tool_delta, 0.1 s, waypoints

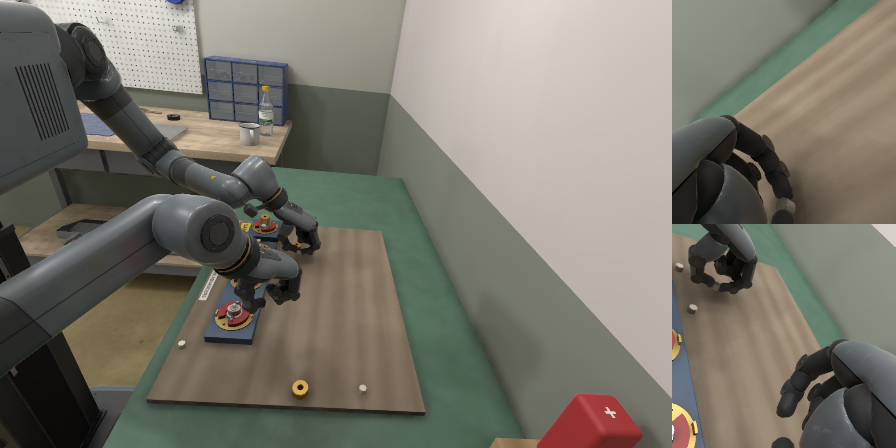R -73 404 408, 0 100 0, 74 0 67, 7, tips 17 30 108, 25 62 109, 6 44 75, -13 40 67. L -42 480 665, 3 100 0, -100 3 -5, 0, tips 17 -33 107, 25 -56 109, 6 -44 69, -13 -40 61. Base. Camera 512, 5 51 86, 100 -10 0

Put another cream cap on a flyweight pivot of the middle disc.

R484487500500498500499t500500500i500500500m500500499r500500499 L526532480499500501499t501496498i500503498m500500498r500500498 B500500500
